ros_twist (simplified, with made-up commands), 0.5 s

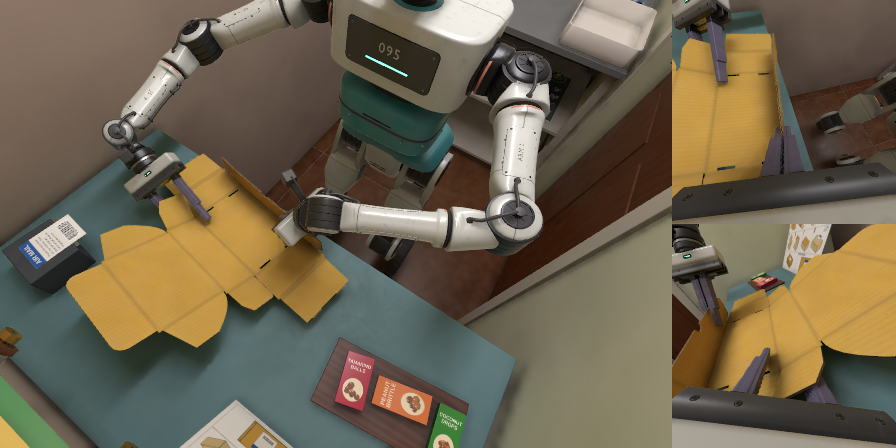R 573 -232 42, 13 84 -52, 85 -37 -38, 51. L 443 -50 73, -16 -53 -83, -99 14 10, 2. Base. Camera 733 247 794, -42 -23 -88, -57 82 6

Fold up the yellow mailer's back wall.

right_twist: {linear: {x: -0.024, y: -0.014, z: -0.032}, angular: {x: -0.11, y: -0.70, z: 0.44}}
right_gripper: {position: 0.011}
left_twist: {linear: {x: -0.012, y: 0.002, z: -0.057}, angular: {x: -0.03, y: -0.16, z: 0.00}}
left_gripper: {position: 0.000}
cmd_vel: {linear: {x: 0.000, y: 0.000}, angular: {z: 0.000}}
